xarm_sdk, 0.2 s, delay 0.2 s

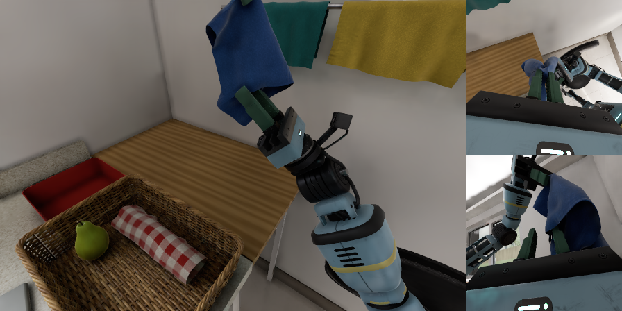R 502 50 1283, 12 70 70, 99 -17 0, 30. L 532 65 1413, 32 -43 -84, -83 -55 -4, 11. Base. Head 10 35. Camera 169 15 1392, 81 14 -57, 17 -99 0
right.set_servo_cartesian([502.4, 49.6, 1283.2, 0.1, -45.2, -99.8])
right.set_gripper_position(229)
left.set_servo_cartesian([532.0, 65.2, 1412.8, -177.4, -32.5, -58.0])
left.set_gripper_position(82)
base.move(0.0, 0.0, 0.0)
head.move(9.9, 35.0)

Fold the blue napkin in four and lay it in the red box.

right.set_servo_cartesian([505.6, 65.2, 1286.6, 0.0, -45.3, -99.7])
left.set_servo_cartesian([532.0, 65.4, 1412.8, -177.4, -32.5, -58.0])
left.set_gripper_position(48)
head.move(9.8, 34.8)
